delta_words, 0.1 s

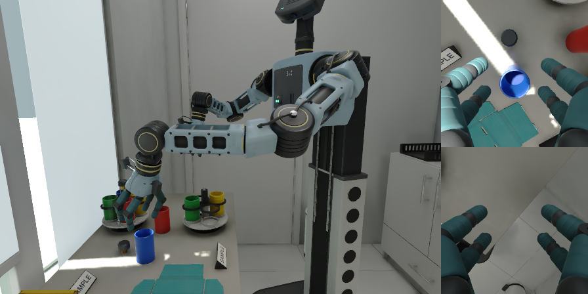R -126 218 1065, -22 96 -18, -64 0 77, 57, tips 19 -37 131, 19 37 131, -19 36 131, -19 -36 131. L -216 292 620, -28 94 19, 56 0 83, 56, tips 19 36 131, 19 -36 131, -19 -37 131, -19 37 131. Base. Camera 411, 0 19 98, 100 2 0

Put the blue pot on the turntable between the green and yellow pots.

R right 0 close 1t500500500i500500500m500500500r500500500 L down 4 away 1 tipaway 0 open 1t500500500i500501500m500499500r500500500 B500500500
